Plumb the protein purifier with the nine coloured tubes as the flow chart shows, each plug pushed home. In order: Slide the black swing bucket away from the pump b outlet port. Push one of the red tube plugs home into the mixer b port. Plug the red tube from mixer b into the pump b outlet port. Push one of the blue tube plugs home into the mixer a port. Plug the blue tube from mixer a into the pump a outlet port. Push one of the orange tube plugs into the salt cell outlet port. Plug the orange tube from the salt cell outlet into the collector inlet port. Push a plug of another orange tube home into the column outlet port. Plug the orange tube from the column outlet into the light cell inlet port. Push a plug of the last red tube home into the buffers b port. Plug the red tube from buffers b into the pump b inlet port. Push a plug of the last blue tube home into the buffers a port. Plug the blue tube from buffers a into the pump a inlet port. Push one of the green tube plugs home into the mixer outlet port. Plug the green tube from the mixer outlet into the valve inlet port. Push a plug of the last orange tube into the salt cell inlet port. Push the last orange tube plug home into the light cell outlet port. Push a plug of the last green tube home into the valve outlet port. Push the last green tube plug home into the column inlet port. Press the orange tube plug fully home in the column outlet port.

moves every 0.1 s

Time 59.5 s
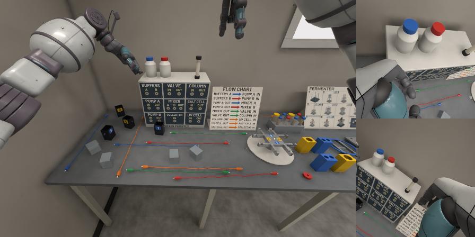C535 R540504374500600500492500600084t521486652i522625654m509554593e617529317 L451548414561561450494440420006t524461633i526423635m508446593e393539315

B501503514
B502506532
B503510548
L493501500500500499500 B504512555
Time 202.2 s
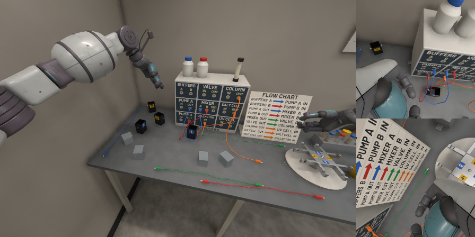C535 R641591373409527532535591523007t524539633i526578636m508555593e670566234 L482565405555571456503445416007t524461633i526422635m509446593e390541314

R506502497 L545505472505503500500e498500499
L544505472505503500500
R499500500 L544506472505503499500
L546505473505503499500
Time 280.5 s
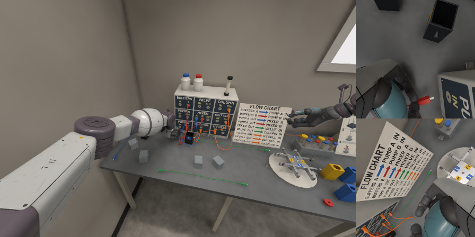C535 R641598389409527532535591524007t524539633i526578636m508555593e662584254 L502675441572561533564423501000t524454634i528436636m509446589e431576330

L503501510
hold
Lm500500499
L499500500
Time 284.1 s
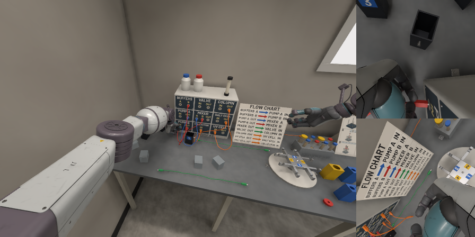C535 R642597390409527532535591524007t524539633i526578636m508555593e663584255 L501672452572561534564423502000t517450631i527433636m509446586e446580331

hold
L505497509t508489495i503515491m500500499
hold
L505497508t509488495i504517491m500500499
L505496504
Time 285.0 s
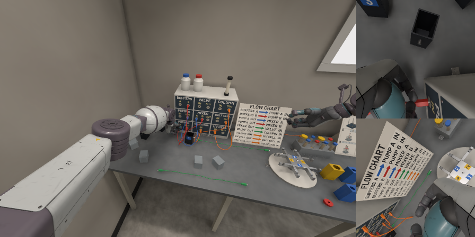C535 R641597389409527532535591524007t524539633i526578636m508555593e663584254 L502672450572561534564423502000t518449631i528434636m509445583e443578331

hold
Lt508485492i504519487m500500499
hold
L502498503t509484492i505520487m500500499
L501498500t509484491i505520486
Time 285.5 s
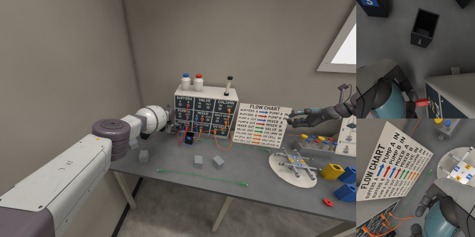C535 R641597389409527532535591524007t524539633i526578636m508555593e663584254 L502672450572561534564423502000t518449631i528434636m509445582e443578331

L500498497i505521486m500500499
L499499496t508483490i505521485
L499499496m500499499
L500498497t507482489i505521484
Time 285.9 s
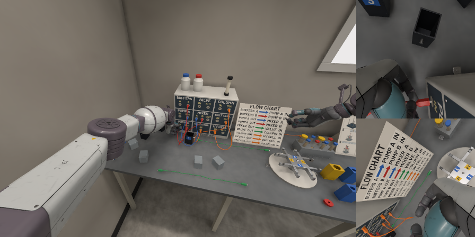C535 R641598389409527532535591523007t524539633i526578636m508555593e662584254 L501672448572561534564423502000t520449631i528436636m509445581e440578330

Lt507481489m500500499
hold
Li505522483m500500499
L500498500t507480488
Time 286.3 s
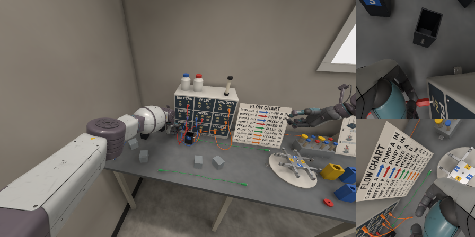C535 R641598389409527532535591523007t524539633i526578636m508555593e662584254 L501672448572561534564423502000t520448631i528436636m509445580e439577330

L500498498t508480488i506523482
L500499496m500500499
L498500495i505522483
L498501496t507482490i504519486m500499498
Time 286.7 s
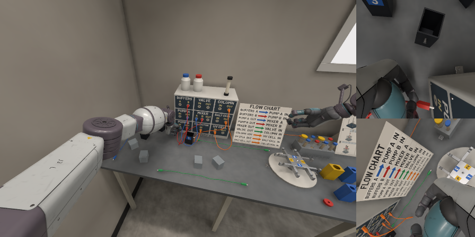C535 R641598389409527532535591524007t524539633i526578636m508555593e662584254 L501672447572561534564423501000t520449632i528437636m509445579e436577331

Lt507486493i504516489m500499497
Lt506490495i503512492
Li502512492m500500499
Lm500500501
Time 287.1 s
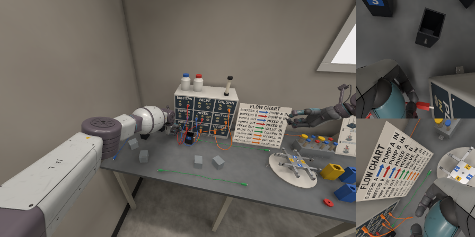C535 R641598389409527532535591523007t524539633i526578636m508555593e662584254 L501672446572561534564423501000t519451633i528437636m509444577e435576330

Lt507490495i503511493
Li501510493m500501502
L500499500t507491496
Lt507493497i502507495m499501503
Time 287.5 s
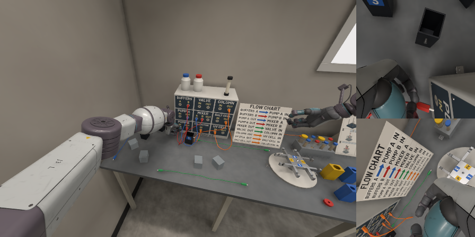C535 R641598389409527532535591523007t524539633i526578636m508555593e662584254 L501672446572560534564423501000t520451633i530437636m509445579e435576330

Lt506494498m499500503
Lt505493497m500500503
Li500508495
Lt505495498i499505496m500501502
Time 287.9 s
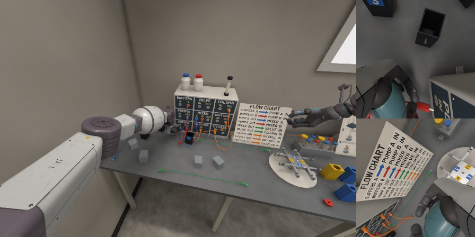C535 R641598389409527532535591524007t524539633i526578636m508555593e662584254 L501672446572561534564423501000t519451633i530437636m509445582e435576330

Lt505497499i499504497m500501503
Lm500501503
Lt506496499m500500503
hold
Lm500500502
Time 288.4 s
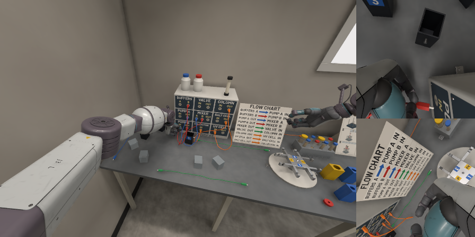C535 R641598389409527532535591524007t524539633i526578636m508555593e662584254 L501672446572561534564423501000t518451633i528437636m509446586e435576330

hold
L497504502
L492511504
L493511504
L498505504
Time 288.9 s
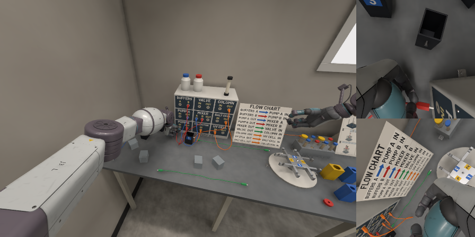C535 R641598389409527532535591523007t524539633i526578636m508555593e662584254 L499675447572561534564423501000t518451633i528437636m509446587e437579330

L501499504
L501499503500500500500
L501499503
L501499504
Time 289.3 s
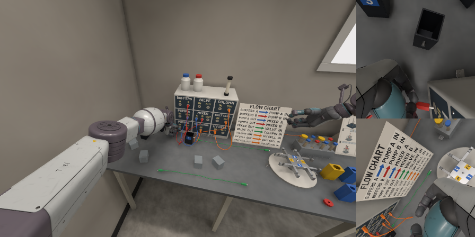C535 R641598389409527532535591524007t524539633i526578636m508555593e662584254 L499675449572560534564423501000t518451633i528437636m509446587e440580330

L501500504
hold
L501497501
L501494499m500500501
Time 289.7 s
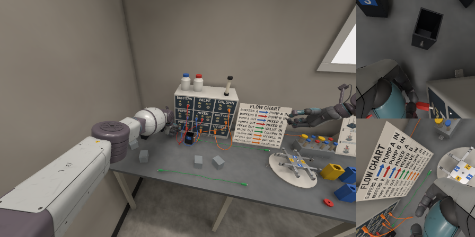C535 R641598389409527532535591524007t524539633i526578636m508555593e662584254 L499675449572560534564423501000t518451633i528436636m509446587e442580330

L502493499
L503494500i501505497
L504494500t506495498
L504494501i501507496
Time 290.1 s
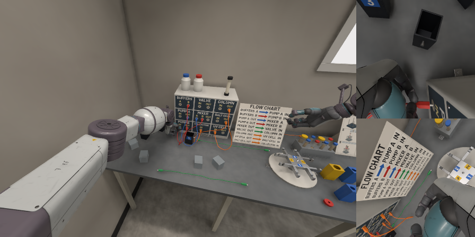C535 R641597389409527532535591524007t524539633i526578636m508555593e663584254 L500673449572560534564423501000t519451633i528436636m509446588e440578330

L503495502t506494498
Lt506493497i502508495
L502498502t506492497i502509495m500500499
Lt506492496
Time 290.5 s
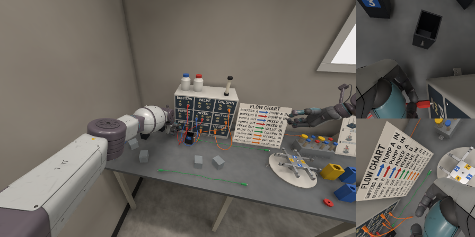C535 R641597389409527532535591524007t524539633i526578636m508555593e663584254 L500672449572561534564423502000t519451633i528435636m509446588e439578331

Lt506491496i502510494
Li502511494
L503498505i501511493m500500499
L504498508t505490495i499512492
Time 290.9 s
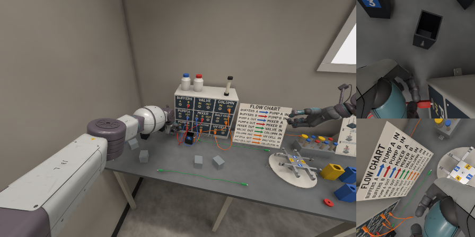C535 R641597389409527532535591524007t524539633i526578636m508555593e663584254 L500672449572561534564423502000t520450633i533434637m509446587e440578331

L506499509
L506499510i501514491m500500499
L505498512t508490496
L504497513
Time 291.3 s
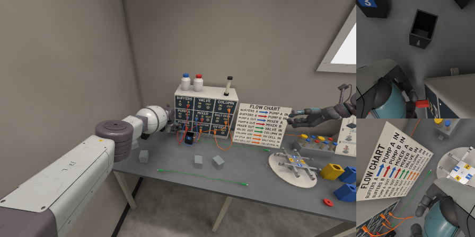C535 R641597390409527532535591524007t524539633i526578636m508555593e663584255 L502672452572561533564423502000t517449631i527434637m509446586e447580331

L503499511i503515491m500500499
Lt509489495i504516490
hold
hold
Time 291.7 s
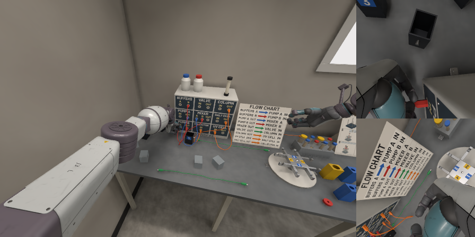C535 R642597390409527532535591524007t524539633i526578636m508555593e663584255 L502672453572561534564423502000t516449631i527434637m509446585e450581331

L501498505t510488495i504517489m500499499
L500497500
L501498499t508493497i502510492m500500501
Lt506503500i500498497m500500503
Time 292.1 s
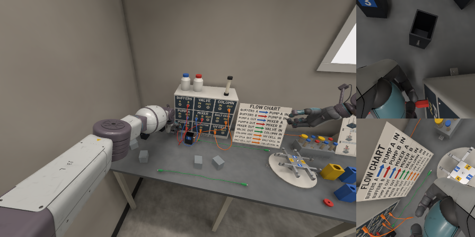C535 R641598389409527532535591524007t524539633i526578636m508555593e662584254 L501672451572561534564423502000t517449632i527434637m509445584e443579330

Lt507511502i499489498m500503506
Lt505512502i499488499m500502505
L500499502t506512503i499490501m500501504
Lt503505501i500496501m499498504
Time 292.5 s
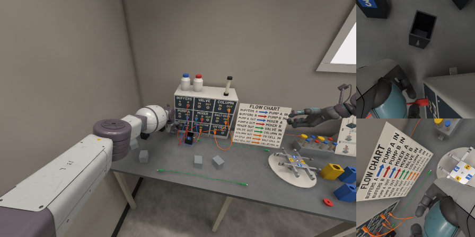C535 R641598390409527532535591524007t524539633i526578636m508555593e662584254 L501671451572560534564423501005t523461633i527423635m509447590e444579331

Lt501501500i500500501
Lt500499500i500501500
hold
hold
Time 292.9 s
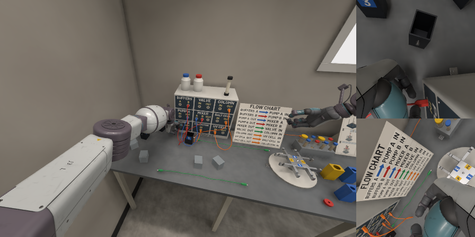C535 R641598389409527532535591523007t524539633i526578636m508555593e662584254 L501671451572560534564423501007t524462633i527422636m508446593e444579330

hold
L499499501
L496495502
L491491500
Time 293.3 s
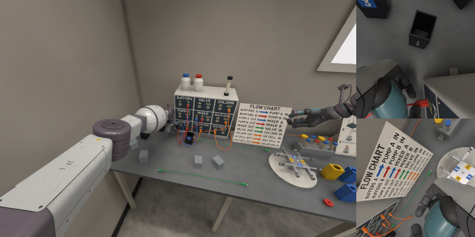C535 R641598389409527532535591523007t524539633i526578636m508555593e662584254 L501671451572560534564423501007t524462634i527422635m508446593e443578330

L486488493
L480486484e453478500
L475481475
L471477469
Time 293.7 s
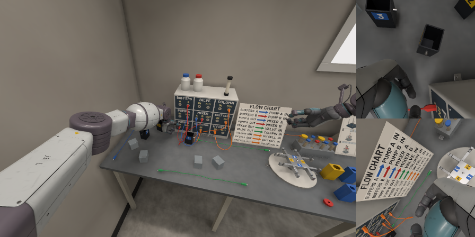C535 R641598390409527532535591524007t524539633i526578636m508555593e662584254 L493665445572560535564423501007t524462634i527422635m508446593e425570330

L473477470
L480478476
L490485487
hold
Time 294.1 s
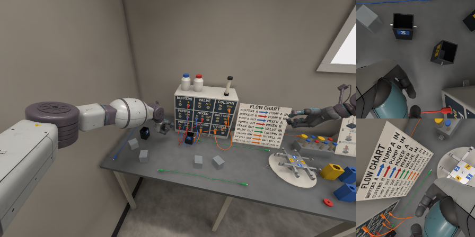C535 R642598390409527532535591524007t524539633i526578636m508555593e663584255 L485657436572560535564423501007t524461634i527422635m508446593e407560327

hold
hold
hold
hold
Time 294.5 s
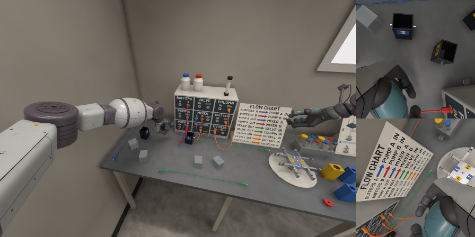C535 R641598390409527532535591523007t524539633i526578636m508555593e662584254 L485657435572560534564423501007t524461634i527422635m508446593e407560327

hold
hold
L500500500
hold
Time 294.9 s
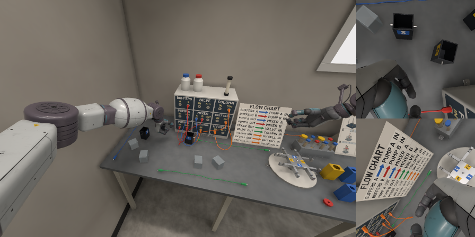C535 R641598390409527532535591524007t524539633i526578636m508555593e662584254 L485657435572560534564423501007t524461634i527422635m508446593e407560327

hold
hold
Le498505499
Le495516496
Le493526494
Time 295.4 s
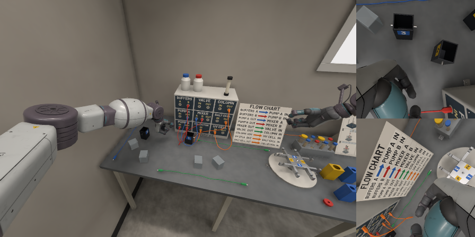C535 R641598390409527532535591524007t524539633i526578636m508555593e662584254 L485657435572561534564423501007t524461634i527422635m508446593e406563326

Le494529492
Le496529492
Le497529492
L500500500e499530492
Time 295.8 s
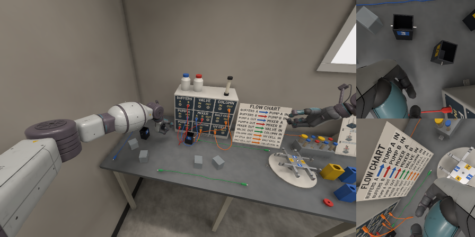C535 R641598389409527532535591524007t524539633i526578636m508555593e662584254 L485656435572561533564423501007t524461634i527422635m508446593e404575323

Le501530491
Le504529491
Le506529491
L500502500e507530491
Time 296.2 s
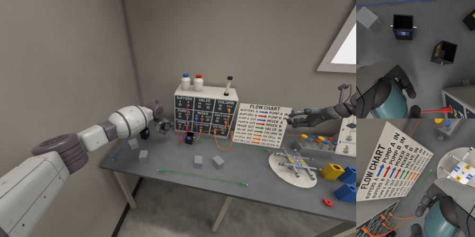C535 R641598390409527532535591524007t524539633i526578636m508555593e662584254 L485656435572561533564423501007t524461634i527422635m508446593e406588319

L500500501e508529491
Le511528491
Le513527491
L500500500e515527490
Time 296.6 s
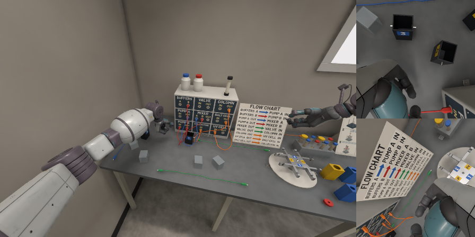C535 R641598389409527532535591524007t524539633i526578636m508555593e662584254 L485656435572561533564423501007t524461634i527422635m508446593e410599316

L500501500e516527490
L500500501501500500500e518525491
Le520524491
Le522522491
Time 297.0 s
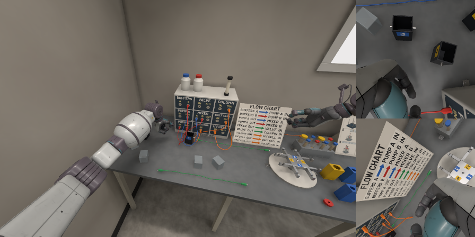C535 R641598389409527532535591524007t524539633i526578636m508555593e662584254 L484656435573560533564423501007t524461634i527422635m508446593e418610312

Le524521492
Le525520492
L501501500e527519492
Le522514494
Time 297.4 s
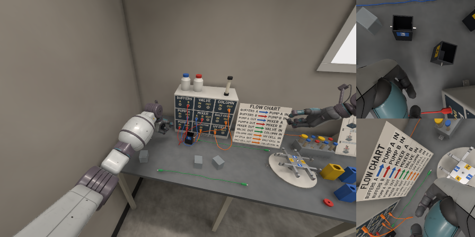C535 R641598389409527532535591523007t524539633i526578636m508555593e662584254 L484656435573560533564423501007t524461634i527422635m508446593e428618309

L501500500
hold
hold
hold
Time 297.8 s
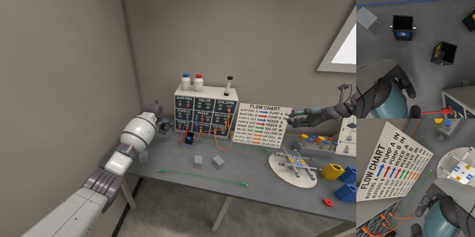C535 R641598389409527532535591524007t524539633i526578636m508555593e662584254 L485656435572560533564423501007t524461634i527422635m508446593e431620308

hold
R490498495502497499500t500499500i500501500 L498497494506502496500e484511487
R478497490504495498500 L494495486512505492500e467521474
R465498483506492496500e502506483 L489495473514506490500e460531461
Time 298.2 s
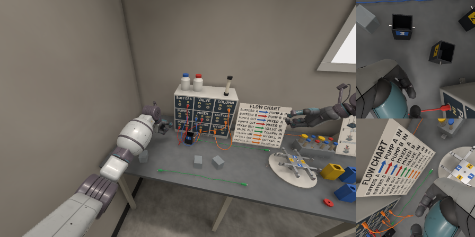C535 R637598387408527529535590527008t524538633i526579636m508555593e662584251 L484656433576554536560420493007t524461634i527422635m508446593e424624303

R456498478508490495500 L487493465515507489500e462535452
R453501477508489496500 L486494456515507489500e464537444
R454502477508489496500 L485493452515507489500e465534440
R454503478509489496500 L485493449514506490500e467530438
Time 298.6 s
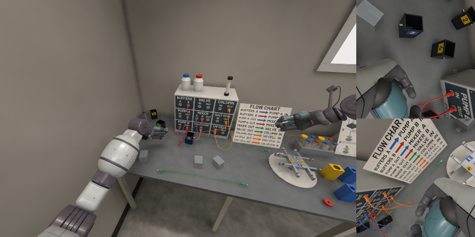C535 R618598378407531519536583543009t524538633i526579636m508555593e664588243 L479652416586534537546416470007t524461634i527422635m508446593e409638281

R452502478509488496500 L484492448513506490500e469524438
R452502477508488496500 L483492447512506491500e471519439
R452501477508489496500 L483492448511505491500e472514441
R452503478508489496500 L484493448510505492500e474511441
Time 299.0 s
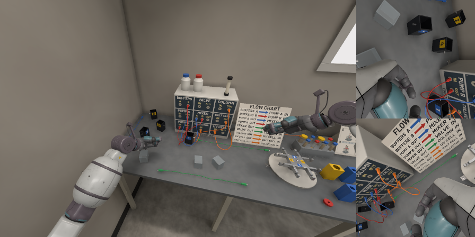C535 R597599367407536508533574559009t524538633i526579636m508555593e662593238 L473648394592517536533418453007t524461634i527422635m508446593e397647256

R452501478508488496500 L485491448510505492500e475507442
R453501478508488496500 L485491448510505493500e476502442
R452502477508489496500 L485492448509505493500e477499442
R452501477508489496500 L484491448509505493500e478496443
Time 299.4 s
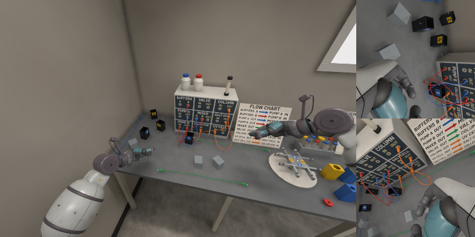C535 R577600357409542497527564572009t524538633i526579636m508555593e661597236 L466643372595504531523423440007t524461634i527422635m508446593e387648232

R452502478508489495500 L485492448508505493500e479493443
R452502478508489496500 L485492448508504494500
R452501478508489496500e494509509 L485491449508504494500
R454502478508489496500 L486493450508504494500
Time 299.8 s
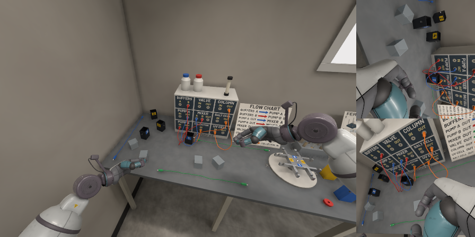C535 R557601346413549489519552583009t524538633i526579636m508555593e659600239 L460639350596492526513429431007t524461634i527422635m508446593e379644208

R456501479507489496500 L486492453507504494500
R463501483506491497500 L488493460506503495500
R472501487505494498500 L491495469505503496500e502493466
R485501493502497499500 L494497477504502497500
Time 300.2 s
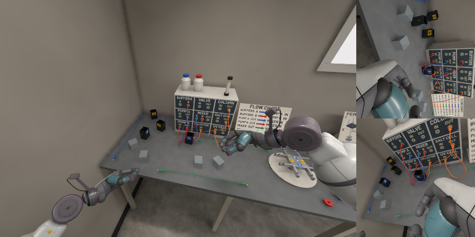C535 R542602339418554483511544589009t524538633i526579636m508555593e657603244 L455636334596485522507434425007t524461634i527422635m508446593e377639190

L496497483502502498500
R501500500500499500500 L498498490
L499499497501501499500
R500500501
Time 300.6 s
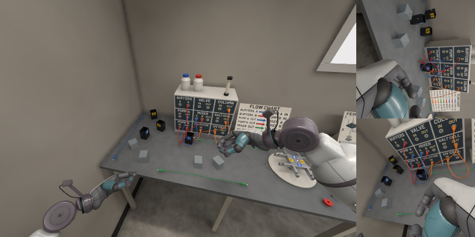C535 R540602338418555482509543590009t524538633i526579636m508555593e656603245 L454635328596482519504437423007t524461634i527422635m508446593e377638185

hold
hold
hold
L501501500
hold
